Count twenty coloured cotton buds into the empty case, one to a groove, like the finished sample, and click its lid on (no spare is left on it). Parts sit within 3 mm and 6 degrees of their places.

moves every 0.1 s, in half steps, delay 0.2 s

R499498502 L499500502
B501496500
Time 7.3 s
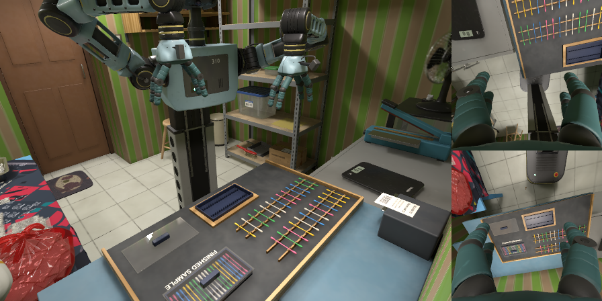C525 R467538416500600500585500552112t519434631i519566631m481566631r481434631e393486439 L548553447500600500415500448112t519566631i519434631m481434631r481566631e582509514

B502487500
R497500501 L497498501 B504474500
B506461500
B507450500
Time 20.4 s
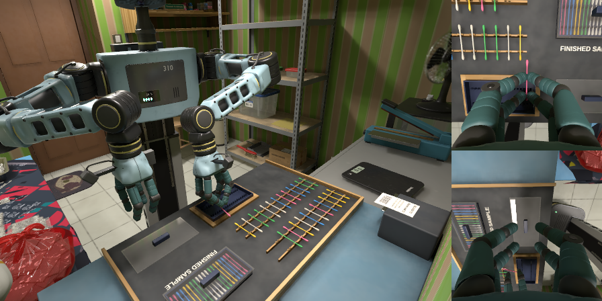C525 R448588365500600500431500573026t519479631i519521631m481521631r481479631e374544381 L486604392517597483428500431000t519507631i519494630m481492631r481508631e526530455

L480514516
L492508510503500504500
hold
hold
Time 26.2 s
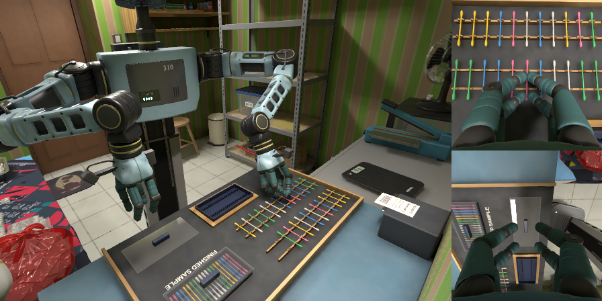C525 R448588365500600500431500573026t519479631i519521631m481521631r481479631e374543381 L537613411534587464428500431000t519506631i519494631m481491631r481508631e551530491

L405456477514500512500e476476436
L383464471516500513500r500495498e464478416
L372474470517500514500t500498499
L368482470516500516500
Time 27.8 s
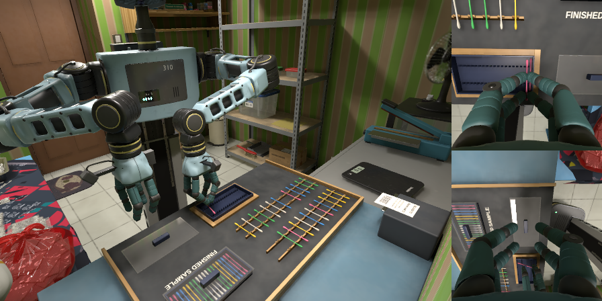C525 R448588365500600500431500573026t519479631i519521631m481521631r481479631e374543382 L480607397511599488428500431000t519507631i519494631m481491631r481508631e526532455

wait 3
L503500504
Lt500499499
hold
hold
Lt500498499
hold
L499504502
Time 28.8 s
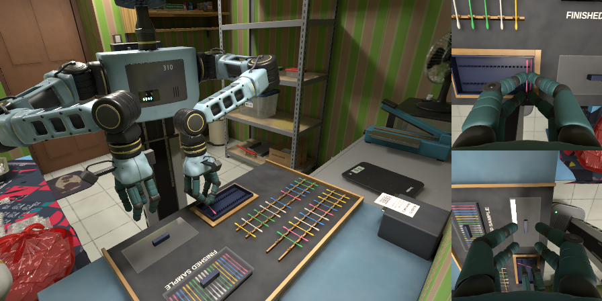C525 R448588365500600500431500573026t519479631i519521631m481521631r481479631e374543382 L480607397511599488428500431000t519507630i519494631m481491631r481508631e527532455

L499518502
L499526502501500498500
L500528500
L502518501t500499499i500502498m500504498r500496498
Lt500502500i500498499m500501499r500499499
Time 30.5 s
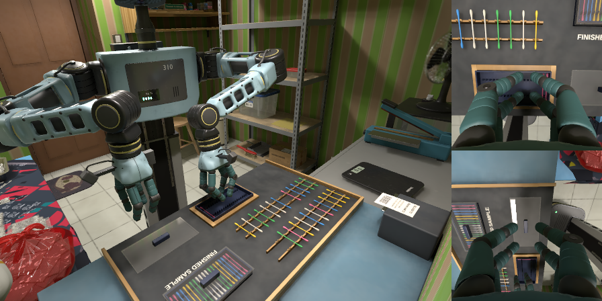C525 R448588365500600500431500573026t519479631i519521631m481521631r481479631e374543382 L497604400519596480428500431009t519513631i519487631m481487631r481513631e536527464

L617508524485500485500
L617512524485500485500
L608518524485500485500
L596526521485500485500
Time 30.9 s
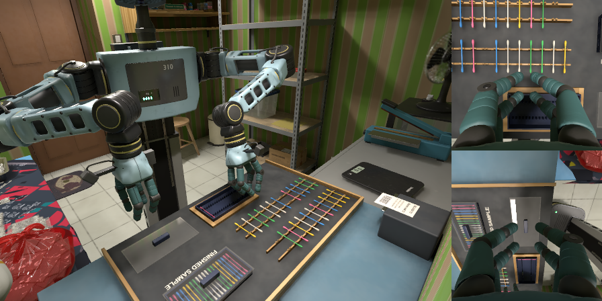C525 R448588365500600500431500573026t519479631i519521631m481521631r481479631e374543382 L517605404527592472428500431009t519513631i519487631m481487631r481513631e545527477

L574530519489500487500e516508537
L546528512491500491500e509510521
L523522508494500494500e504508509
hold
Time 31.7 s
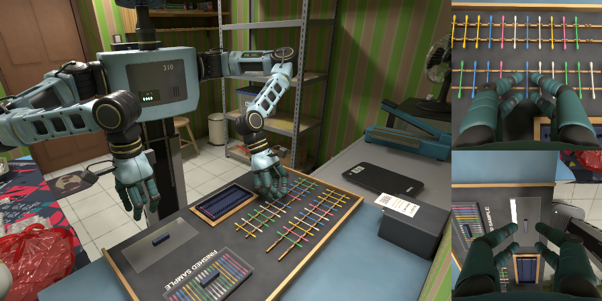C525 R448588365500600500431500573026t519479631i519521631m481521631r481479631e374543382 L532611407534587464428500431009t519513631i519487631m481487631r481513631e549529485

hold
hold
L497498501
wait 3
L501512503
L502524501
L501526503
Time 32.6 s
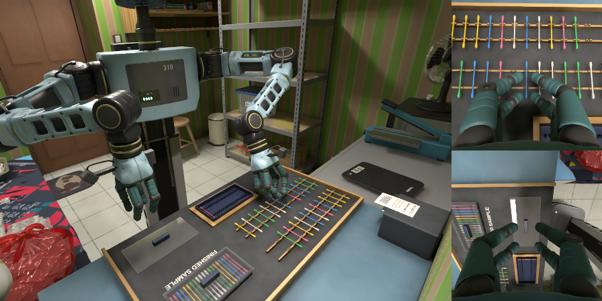C525 R448588365500600500431500573026t519479631i519521631m481521631r481479631e374543382 L532611406534587464428500431009t519513631i519487631m481487631r481513631e549529485

L502516501t500495500i500506500m500505500r500495500
hold
Lt500495500m500505500
Lt500495500i500505500m500506500r500495500
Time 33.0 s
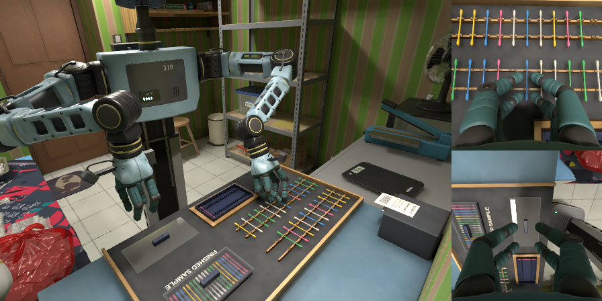C525 R448588365500600500431500573026t519479631i519521631m481521631r481479631e374543382 L532615406535587464428500431005t519511631i519489631m481488631r481511631e548531484

L497500501t500496500m500506500r500500499
L497494501t500499499i500502499m500503499r500498499
L497484501t500497498i500506497m500506497r500495498
L488470500502502501500r500494498
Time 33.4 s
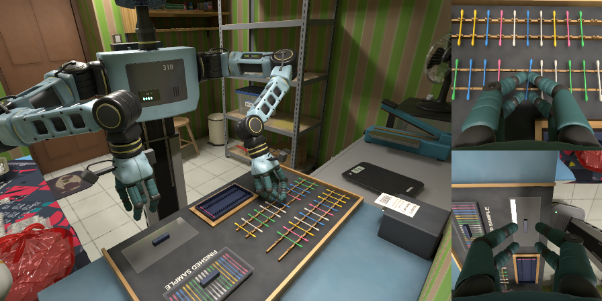C525 R448588365500600500431500573026t519479631i519521631m481521631r481479631e374543382 L532614407535587464428500431000t519506632i519493632m481491632r481509631e548531484

L473458499504502505500
L445454492508500507500
L417456488510500510500
L396464485512500511500e470482440
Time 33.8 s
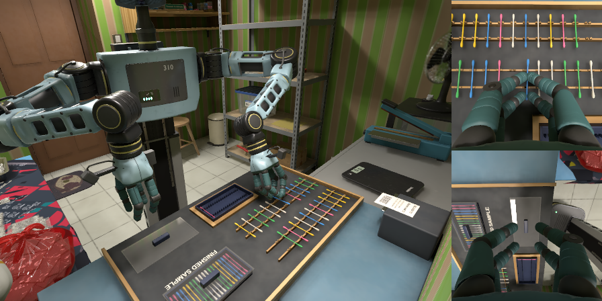C525 R448588365500600500431500573026t519479631i519521631m481521631r481479631e374543382 L530610406533588465427500431000t519507631i519494631m481492631r481508631e548528484

L385474484514500512500e461486430
L381482484514500512500
L381490484514500512500
L381496484513500514500
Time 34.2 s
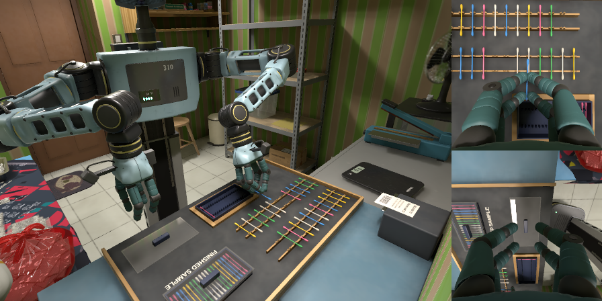C525 R448588365500600500431500573026t519479631i519521631m481521631r481479631e374543382 L515605404528591470427500431000t519507631i519494631m481492631r481508631e544526476

L383502485513500514500t500498499i500504498
L393508486513500514500
L406514489511500513500
L431518491
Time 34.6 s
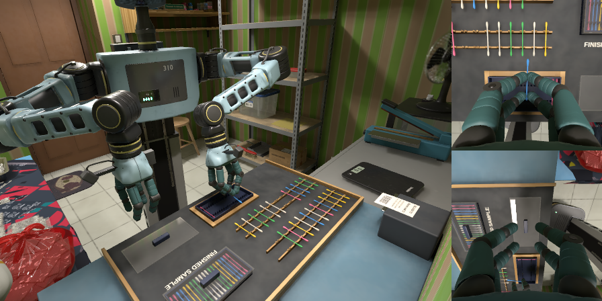C525 R448588365500600500431500573026t519479631i519521631m481521631r481479631e374543381 L493604401521596479428501431000t519507631i519494631m481492631r481508631e533528461

L458520497503500506500
L481514501503500504500
L495506502
hold
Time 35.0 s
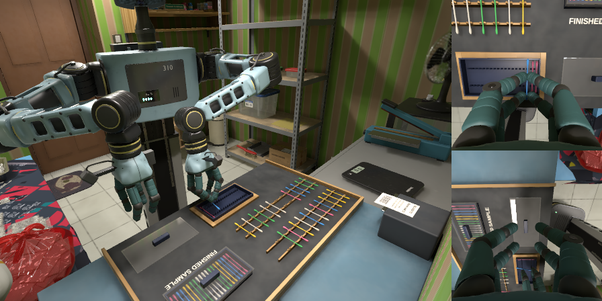C525 R448588365500600500431500573026t519479631i519521631m481521631r481479631e374543382 L482607399516597483428500431000t519507631i519494631m481492631r481508631e528530456

hold
hold
L500512504500498500500
L500526504499494502500
L501530503
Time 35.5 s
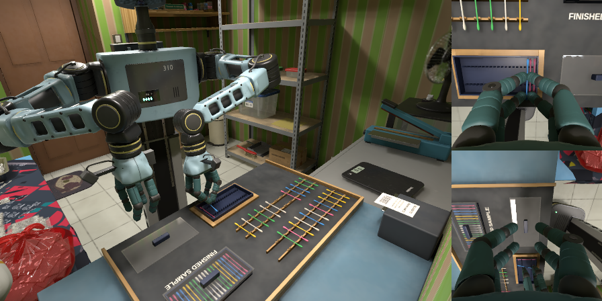C525 R448588365500600500431500573026t519479631i519521631m481521631r481479631e374543382 L481608399515598484428500431000t519507631i519494631m481492631r481508631e527531456

L502524501t500498499i500503498
L502514501t500500499i500501498m500502498r500497498
L501504503t500504500i500496500m500499500r500501500
Lt500507500i500493500m500496500r500504500
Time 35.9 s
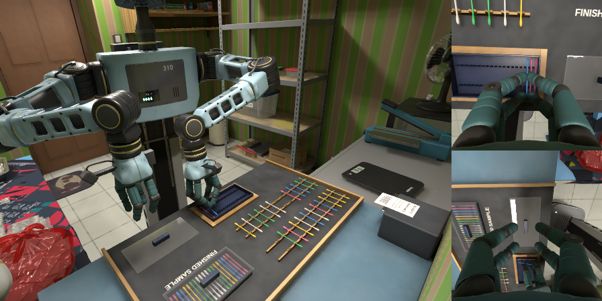C525 R448588365500600500431500573026t519479631i519521631m481521631r481479631e374543382 L481612399515598485429500429000t519507631i519494631m481492631r481508631e527534456

L501496503r500504500
L501488503m500497500r500504500
L503478504t500501500r500502500
L518468508497500496500
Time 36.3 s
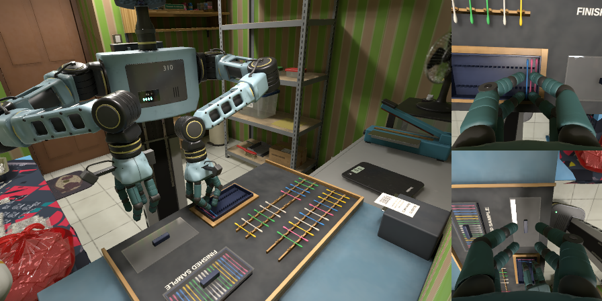C525 R448588365500600500431500573026t519479631i519521631m481521631r481479631e374543382 L481612399515598484429500429009t519513631i519488631m481488631r481512631e527534456

L540466515496500495500t500499500i500501500
L572470527492502493500i500501500
L598476534491502491500e560472561
L616484542490502490500e565472576
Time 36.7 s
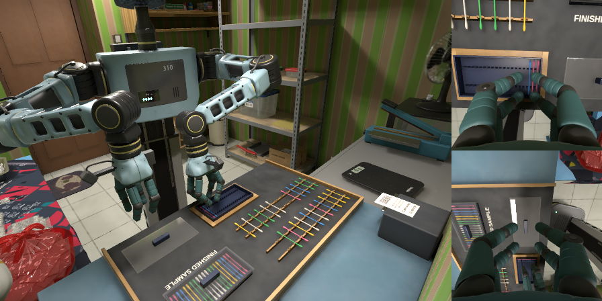C525 R448588365500600500431500573026t519479631i519521631m481521631r481479631e374543382 L485607400517597483429500429010t519513631i519487631m481487631r481513631e531530459

L621488542488500489500
L622494543488500489500
L621498542491500488500
L621502542491502488500
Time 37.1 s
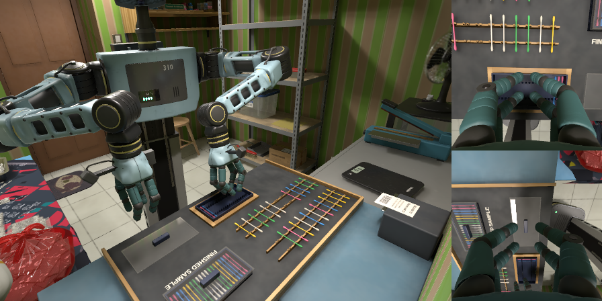C525 R448588365500600500431500573026t519479631i519521631m481521631r481479631e374543382 L504605406522595476429499430009t519513631i519488631m481487631r481513631e543526474

L621506542491502488500
L621510542489502487500
L619514541488500489500e524506589
L609520538490500490500
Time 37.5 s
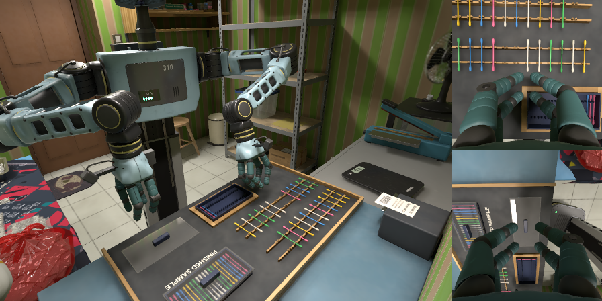C525 R448588365500600500431500573026t519479631i519521631m481521631r481479631e374543382 L522605412527592471428499431009t519513631i519488631m481487631r481513631e549526486

L593524534491500491500
L564526524493500492500
L539526517495500493500
L517516507
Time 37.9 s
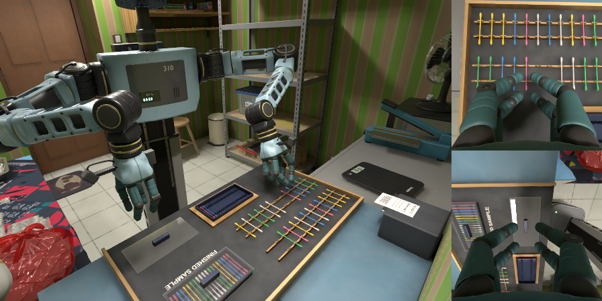C525 R448588365500600500431500573026t519479631i519521631m481521631r481479631e374544381 L543609419532588465427499431009t519513631i519488631m481487631r481513631e553528503

hold
hold
hold
L497512501
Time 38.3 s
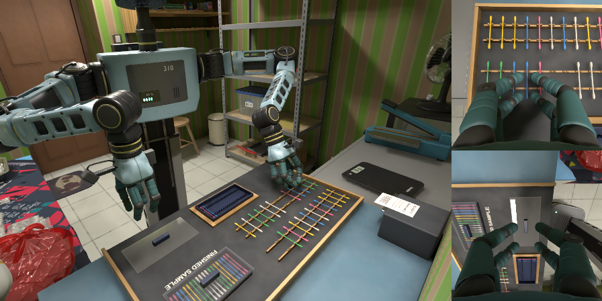C525 R448588365500600500431500573026t519479631i519521631m481521631r481479631e374544381 L547611420534586463427500431009t519513631i519488631m481487631r481513631e553529504

L497522501
L497524501
L497516501t500496500i500504500m500505500r500495500
hold
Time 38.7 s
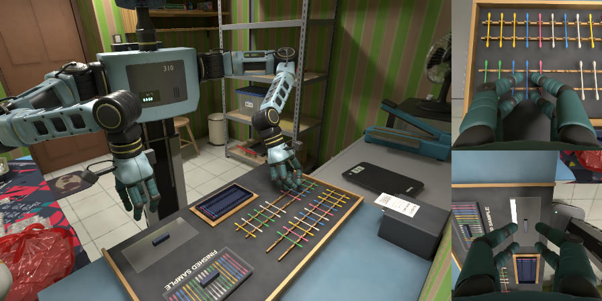C525 R448588365500600500431500573026t519479631i519521631m481521631r481479631e374544381 L546614420534587464427500431009t519513631i519488631m481487631r481513631e553531503

L498502503t500496500
L499502502t500496500i500504500m500505500r500495500
L499500502t500496500i500504500m500506500r500497500
L499494502t500496501r500499500
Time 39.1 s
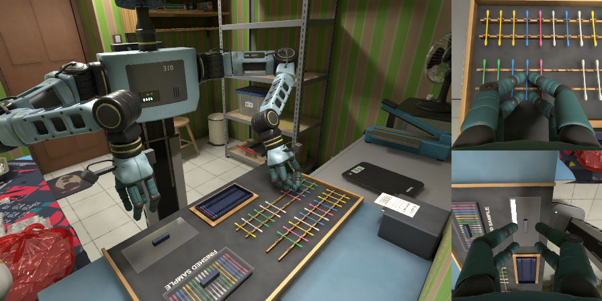C525 R448588365500600500431500573026t519479631i519521631m481521631r481479631e374544381 L546615420535586464427500431001t519509631i519491631m481490631r481509631e553531503

L497484501t500499499i500502499m500504498r500496498
L486470497502500501500t500496497i500507496m500509495r500491495
L470458492503500502500t500499498i500504498m500505497r500493497
L438456484506500506500e493478459
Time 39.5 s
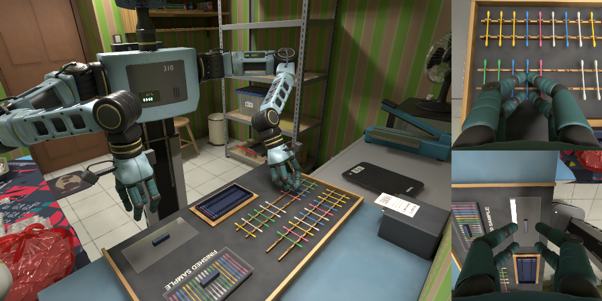C525 R448588365500600500431500573026t519479631i519521631m481521631r481479631e374544381 L546613420534587464427500431000t519506631i519493631m481492632r481509632e553531503

L410458473508500507500e489476437
L388468467510500508500e482480414
L378476464510500508500e474486403
L376486463509500509500e468492402
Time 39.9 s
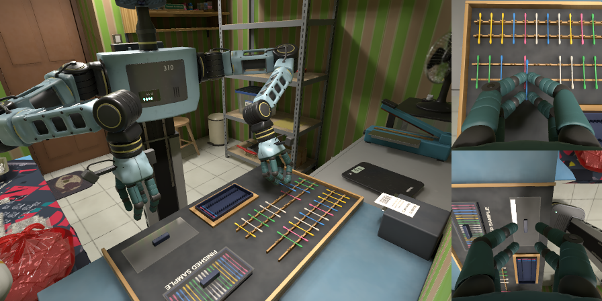C525 R448588365500600500431500573026t519479631i519521631m481521631r481479631e374543382 L533606416532589467428500431000t519507630i519494630m481491631r481508631e551526495

L375490465509500509500e462496403
L377494466509500509500e453500403
L377498466509500509500
L377502466507500508500
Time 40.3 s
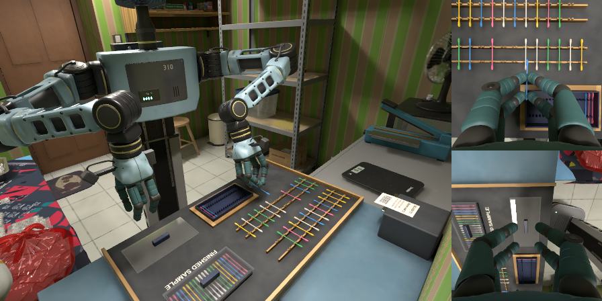C525 R448588365500600500431500573026t519479631i519521631m481521631r481479631e374543382 L512604410527592472428501431000t519507630i519494630m481491631r481508631e545525478

L378506464507500508500
L387510469507500508500
L403514473507500508500
L427518482505500507500
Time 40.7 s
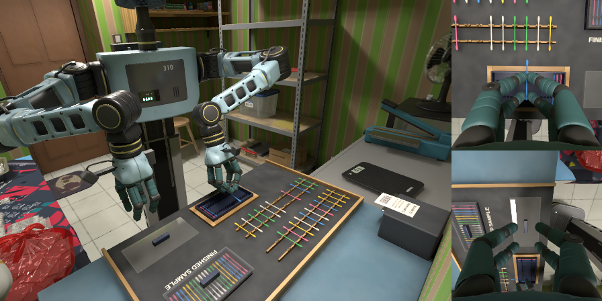C525 R448588365500600500431500573026t519479631i519521631m481521631r481479631e374543382 L492605404523594477428501431000t519507630i519494630m481491631r481508631e535528463

L456518489
L478514495
L493506501499502502500
L499502502
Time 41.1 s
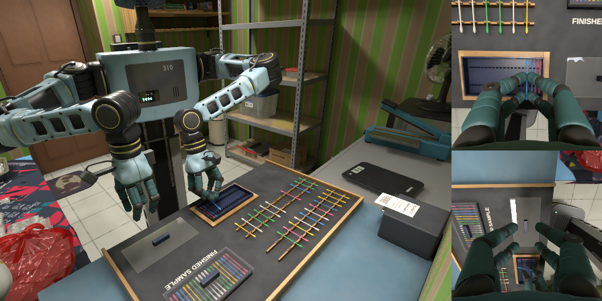C525 R448588365500600500431500573026t519479631i519521631m481521631r481479631e374543382 L482608401521596480428501431000t519507630i519494630m481491631r481508631e529530457

hold
hold
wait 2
L503498504
hold
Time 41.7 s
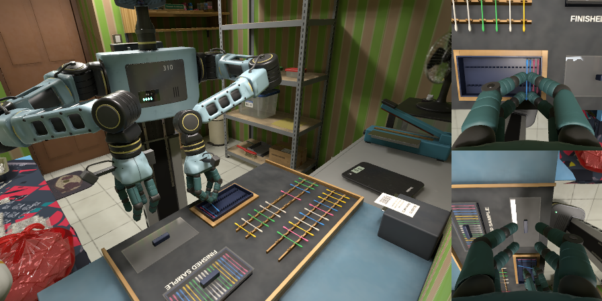C525 R448588365500600500431500573026t519479631i519521631m481521631r481479631e374543382 L482608401520596479427500431000t519507630i519494630m481491631r481508631e528531457

hold
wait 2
L501514503500498500500
L502526501500496500500
L502532501
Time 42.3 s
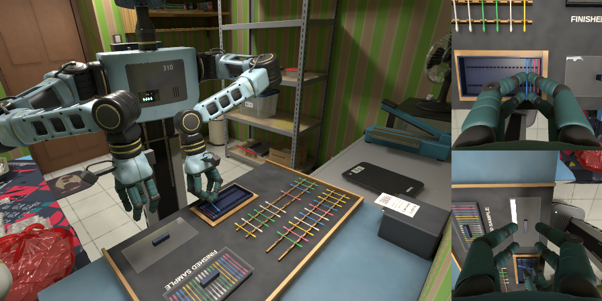C525 R448588365500600500431500573026t519479631i519521631m481521631r481479631e374543382 L482608401520596479427500431000t519507630i519494630m481491631r481508631e528531457

L503524499
Lt500500499i500501499m500503498r500497498
Lt500503500i500497500m500499499r500501499
Lt500505501i500494501m500496500r500504500
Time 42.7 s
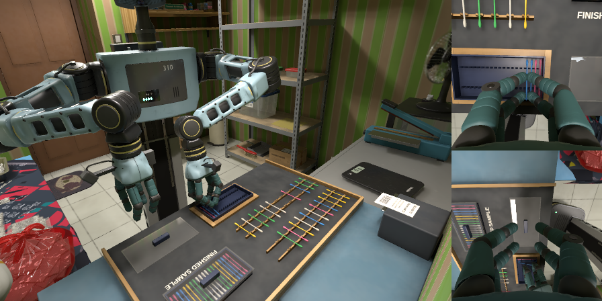C525 R448588365500600500431500573026t519479631i519521631m481521631r481479631e374543382 L482613400520596480429500430000t519507630i519494630m481491631r481508631e528534456

L498496503t500505501r500504500
L499488502
L502476501
L511466492497500498500i500499500
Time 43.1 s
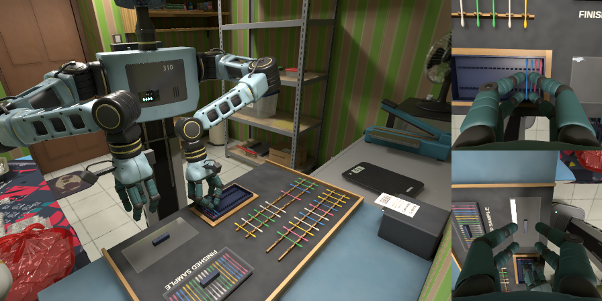C525 R448588365500600500431500573026t519479631i519521631m481521631r481479631e374543382 L482613400520596480429500430007t519512631i519489631m481489631r481511631e528534456

L524460481494500494500
L545464461490500490500
L563472441486502488500
L576488430485502485500
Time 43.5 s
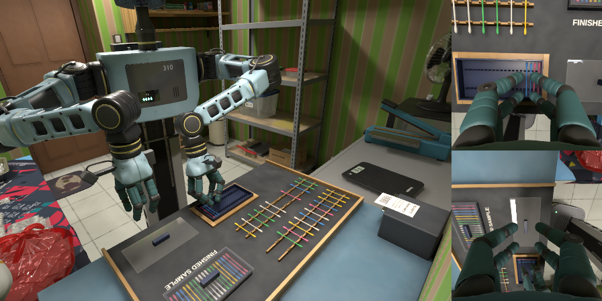C525 R448588365500600500431500573026t519479631i519521631m481521631r481479631e374543382 L485608398522595478429500430009t519513631i519488631m481488631r481513631e529530457

L580500426484502484500
L572516433485500485500
L561526445484500487500
L540532465487500490500e490514492
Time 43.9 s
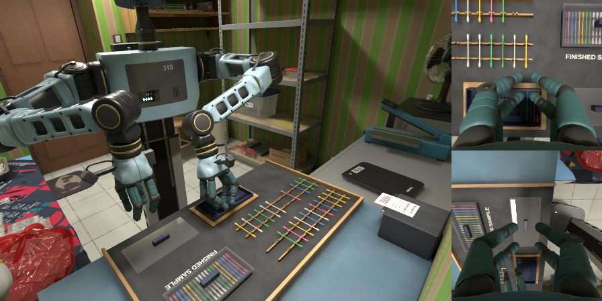C525 R448588365500600500431500573026t519479631i519521631m481521631r481479631e374543382 L497606386529591470428500431009t519513631i519488631m481488631r481513631e528530457

L521528482490502492500
L507520495
hold
hold
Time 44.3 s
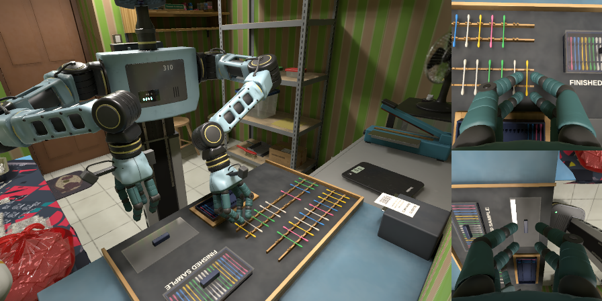C525 R448588365500600500431500573026t519479631i519521631m481521631r481479631e374543382 L504611380534587465428500431009t519513631i519488631m481488631r481513631e527532456

hold
L503510504
L503520504498500499500
L503522504
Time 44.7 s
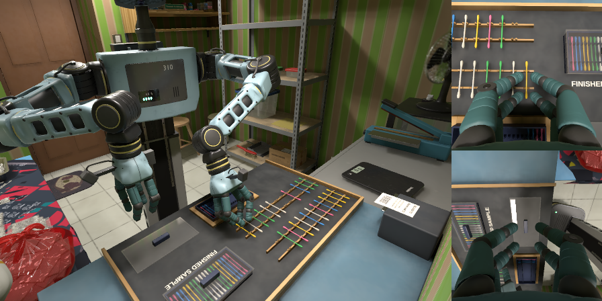C525 R448588365500600500431500573026t519479631i519521631m481521631r481479631e374543382 L504612379535587464428500431009t519513631i519488631m481488631r481513631e527533456

L501516503t500495500i500505500m500505500r500495500
hold
Lt500495500i500505500m500505500
L499502502t500495500i500505500m500506500r500500501
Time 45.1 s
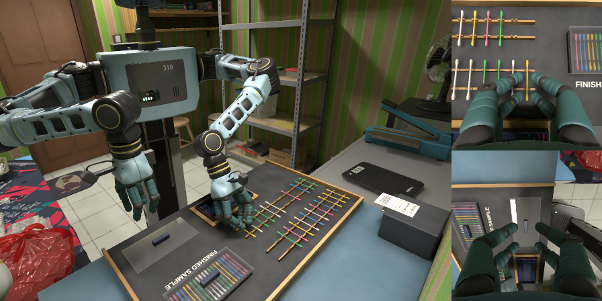C525 R448588365500600500431500573026t519479631i519521631m481521631r481479631e374543382 L504615380535586464428500431005t519511631i519489631m481488631r481511631e527534455

L499500502t500499499i500501499m500502499r500499499
L499492502t500497498i500505497m500506497r500494497
L499482502t500494497i500510495m500511495r500489495
L495466509503500504500t500493497i500512494m500513494r500486494
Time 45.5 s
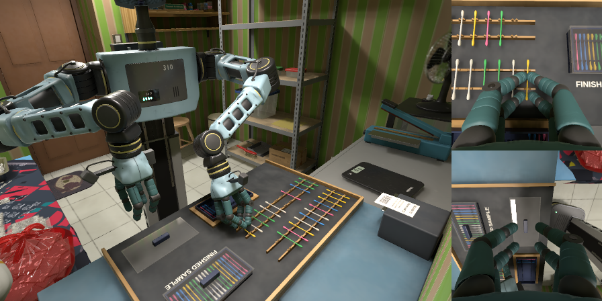C525 R448588365500600500431500573026t519479631i519521631m481521631r481479631e374543382 L504615380535586464428500431000t519507631i519493631m481491632r481510631e527534455

L488454518506500506500t500499499i500503498m500504498r500495498
L467450539510500510500i500503499
L448452560514500512500i500502499
L431466578515500515500
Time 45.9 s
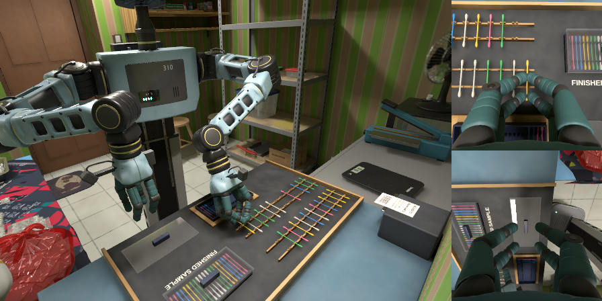C525 R448588365500600500431500573026t519479631i519521631m481521631r481479631e374543382 L503609381533588465428500431000t519507630i519494630m481492631r481508631e528531457

L424482586515500515500
L428500584515500515500i500503499
L438514573516500513500t500498500
L455522553513500510500
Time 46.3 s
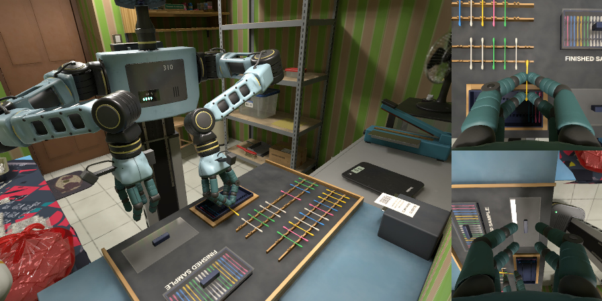C525 R448588365500600500431500573026t519479631i519521631m481521631r481479631e374543382 L492604393526592472428499431000t519507630i519494630m481491631r481508631e530528459

L473524533510500508500
L487516516
hold
L498502503
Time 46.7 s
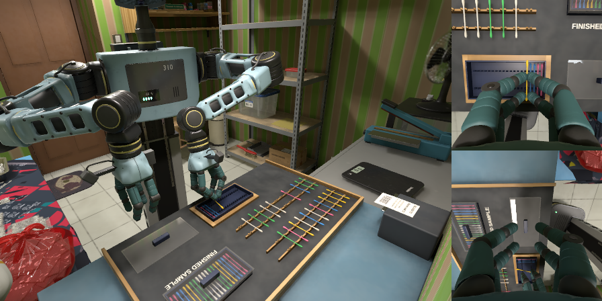C525 R448588365500600500431500573026t519479631i519521631m481521631r481479631e374543382 L484607401521595478427500431000t519507631i519494630m481491631r481508631e530530458

hold
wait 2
L501514503502498501500
L502526501
L502532501
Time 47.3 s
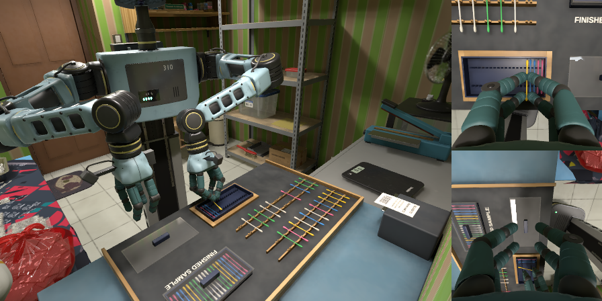C525 R448588365500600500431500573026t519479631i519521631m481521631r481479631e374543382 L484608402520596479427500431000t519507631i519493630m481491631r481508631e530531458

L503524499500498500500
L502514501t500500499i500501499m500503499r500498499
Lt500503500i500497500m500499500r500501500
Lt500505500i500494500m500496500r500504500
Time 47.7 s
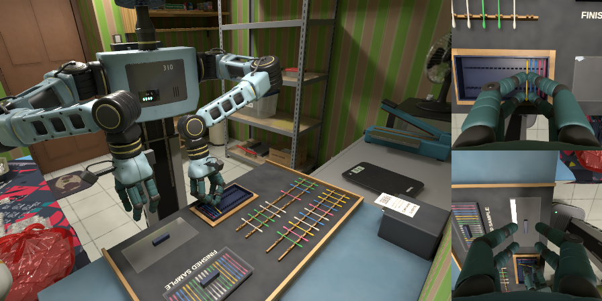C525 R448588365500600500431500573026t519479631i519521631m481521631r481479631e374543382 L484613402520596480428500430000t519507631i519493630m481491631r481508631e529534458

L499496502t500505501i500495501
L499486502i500496501m500496500r500504500
L503476502
L519468495498500499500m500499500r500501500
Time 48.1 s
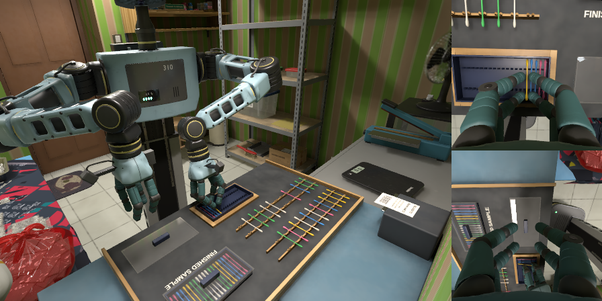C525 R448588365500600500431500573026t519479631i519521631m481521631r481479631e374543382 L484613402520596480429500430005t519511631i519489630m481489631r481511630e529534457

L542464487496500495500
L575466473492500493500r500499500e524476523
L600472464491500491500e531476531
L618482456490500490500e532480534
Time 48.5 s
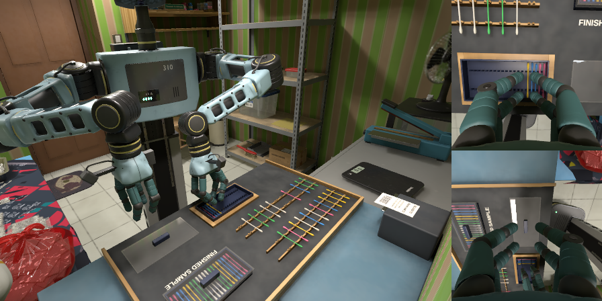C525 R448588365500600500431500573026t519479631i519521631m481521631r481479631e374543382 L488608400521595479429500430008t519512631i519488631m481487631r481513631e532530460

L624488455490502490500
L625494453490502490500
L625498453490500490500
L624506455488500489500
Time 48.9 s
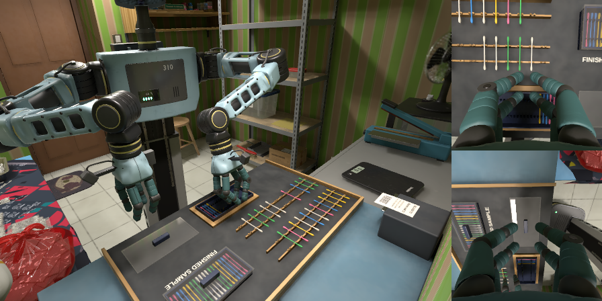C525 R448588365500600500431500573026t519479631i519521631m481521631r481479631e374543382 L505605393525593474428500430008t519512631i519488631m481487631r481512631e536528464

L623512456488500489500
L612518459490502490500
L597524465490500492500
L568528476492500493500
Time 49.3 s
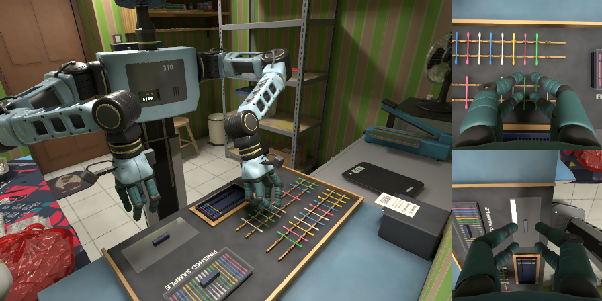C525 R448588365500600500431500573026t519479631i519521631m481521631r481479631e374543382 L526606385530590469428500431008t519513631i519488631m481487631r481512631e539529468

L540526486494500494500
L516520495
hold
L499502502498500499500
